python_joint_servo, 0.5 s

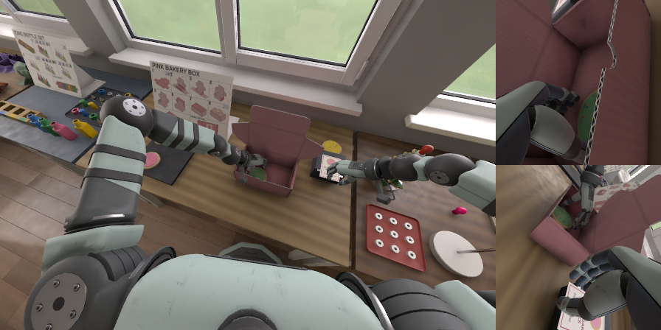R joints 139 71 26 117 31 -18 -106, 425 -271 131, 3 2 -100, 47 88 3, 26, tips 12 20 105, 18 58 105, 3 59 105, -11 59 102. L joints 103 19 42 101 11 12 -67, 488 20 28, 1 -1 -100, -60 80 -1, 81, tips 13 8 104, 18 -86 105, 4 -88 105, -11 -88 102. Torso joints 684. Base. Head 7 58. Camera 123 7 662, 52 7 -85, 12 -99 0
right.servo_j([2.424, 1.243, 0.454, 2.039, 0.547, -0.313, -1.850])
right.gripper.move(0.026)
right.move_thumb(0.012, 0.020, 0.105)
right.move_index(0.018, 0.058, 0.105)
right.move_middle(0.003, 0.059, 0.105)
right.move_ring(-0.011, 0.059, 0.102)
left.servo_j([1.795, 0.335, 0.731, 1.770, 0.186, 0.209, -1.176])
left.gripper.move(0.081)
left.move_thumb(0.013, 0.008, 0.104)
left.move_index(0.018, -0.086, 0.105)
left.move_middle(0.004, -0.088, 0.105)
left.move_ring(-0.011, -0.088, 0.102)
torso.move(0.684)
base.move(0.000, 0.000, 0.000)
head.move(0.125, 1.013)

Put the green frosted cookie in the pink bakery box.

right.gripper.move(0.027)
right.move_thumb(0.013, 0.019, 0.104)
right.move_ring(-0.010, 0.059, 0.102)
left.servo_j([1.807, 0.333, 0.715, 1.774, 0.146, 0.128, -1.266])
left.move_thumb(0.013, 0.013, 0.102)
left.move_index(0.018, -0.091, 0.103)
left.move_middle(0.004, -0.092, 0.104)
left.move_ring(-0.011, -0.092, 0.101)
